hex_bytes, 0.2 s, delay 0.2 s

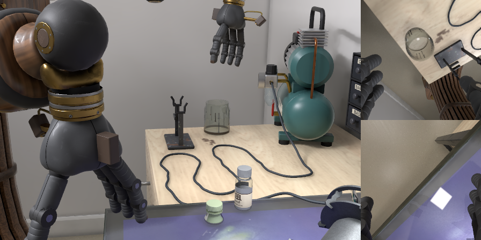R -116 280 475, 0 100 0, 61 0 79, 126, tips 0 -75 145, 23 74 147, 0 74 147, -23 74 147. L 119 184 1225, -18 98 -11, -45 -18 -87, 105, tips 0 63 146, 23 -59 147, 0 -59 147, -23 -59 147. Camera 356, 0 28 96, 100 0 0

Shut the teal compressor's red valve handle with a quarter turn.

8037FD7FA80080080000080080080080080080080080080080080080080B7A782A5F075E6376258007C57F680085D80080085D80080085D800
